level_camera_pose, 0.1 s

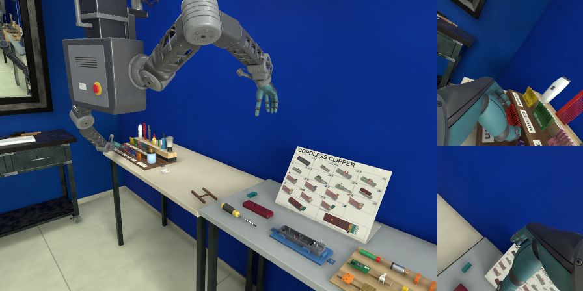R 199 194 1135, 0 100 0, 59 0 81, 96, tips 15 -12 123, 21 106 124, 4 106 125, -13 107 122. L -683 620 1895, 68 38 63, 69 -1 -73, 28, tips 15 -17 124, 15 -76 126, 6 -45 62, -11 -43 56. Base. Camera 1534, 1 30 95, 100 -3 0
R550548534500600500559500581096t500500500i500500500m500500500r500500500 L329655724568538563569499427028t500500500i500500500m500500500r500500500 B500500500

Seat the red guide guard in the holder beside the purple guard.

L329656724567538564569500428013t501490499i501510498m500501501
